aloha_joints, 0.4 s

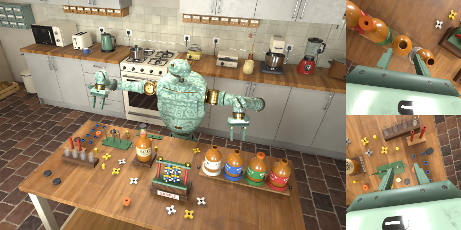R joints 30 85 20 110 133 -128 -113, 448 -501 283, 44 -4 -90, -7 -100 1, 54. L joints 126 77 -86 109 -136 122 6, 501 433 270, 37 13 -92, 30 -95 -1, 58. Torso joints 226. Base. Camera 1620 345 1106, -81 -22 -54, -27 96 2
[2.197, 1.336, -1.505, 1.906, -2.379, 2.123, 0.110, 0.52, 0.526, 1.490, 0.343, 1.911, 2.313, -2.229, -1.976, 0.49, 0.226, 0.000, 0.000, 0.000]

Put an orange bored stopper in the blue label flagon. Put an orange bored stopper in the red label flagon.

[2.224, 1.235, -1.497, 2.109, -2.246, 2.082, 0.259, 0.52, 0.218, 1.130, 0.670, 2.019, 2.186, -2.462, -1.972, 0.49, 0.226, 0.000, 0.000, 0.000]
